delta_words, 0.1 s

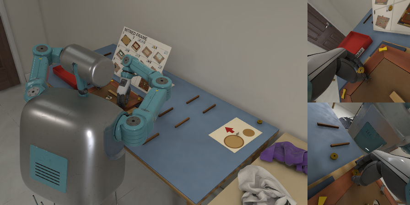R -151 923 1279, 0 100 0, -44 0 -90, 18, tips 15 29 124, 23 63 125, 6 62 125. L -328 924 1469, 0 100 0, 55 0 -83, 19, tips 14 -30 125, 23 -64 125, 7 -64 125. Base. Camera 973, 0 58 81, 100 0 0

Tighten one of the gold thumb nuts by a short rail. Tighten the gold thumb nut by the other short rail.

R right 1 cw 19 close 15t501506499i499496499m500497499 L away 1 cw 19 close 15t500492498i500502499m500503499 B500500500
